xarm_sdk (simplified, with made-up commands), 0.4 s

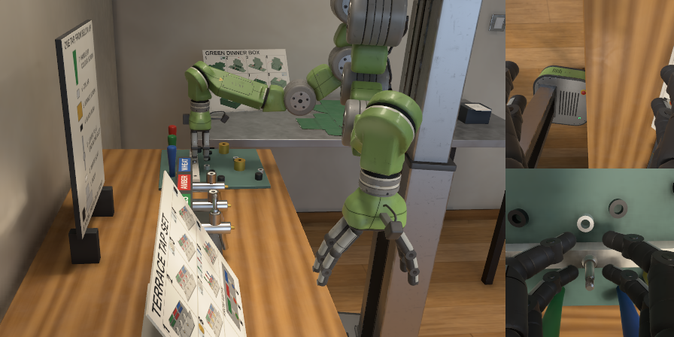R 511 -186 62, 0 0 -100, -20 98 0, 24, tips 18 -20 147, 18 20 147, -18 20 146, -18 -20 146. L 115 596 188, 0 0 -100, 99 13 0, 126, tips 18 74 147, 18 -74 147, -18 -74 147, -18 74 147. Base. Camera 278 1280 648, 4 -92 -39, -100 -6 4
right.set_servo_cartesian([510.8, -185.9, 62.2, 179.8, 0.1, -168.2])
right.set_gripper_position(159)
right.move_thumb(18.4, -19.8, 146.8)
right.move_index(18.4, 19.8, 146.8)
right.move_middle(-18.4, 20.3, 146.2)
right.move_ring(-18.4, -19.9, 146.3)
left.set_servo_cartesian([115.0, 596.1, 188.4, -180.0, -0.1, 97.6])
left.set_gripper_position(850)
left.move_thumb(18.4, 74.0, 146.6)
left.move_index(18.4, -74.1, 146.5)
left.move_middle(-18.4, -74.1, 146.5)
left.move_ring(-18.4, 74.1, 146.5)
base.move(0.0, 0.0, 0.0)

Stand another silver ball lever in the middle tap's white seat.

right.set_servo_cartesian([511.1, -186.1, 59.6, 179.9, 0.2, -168.2])
right.set_gripper_position(87)
right.move_thumb(18.4, -14.8, 146.8)
right.move_index(18.4, 13.8, 146.8)
right.move_middle(-18.4, 16.3, 146.2)
right.move_ring(-18.4, -15.9, 146.3)
left.set_servo_cartesian([115.1, 596.0, 188.4, -180.0, -0.1, 97.6])
base.move(0.1, 0.1, 0.0)
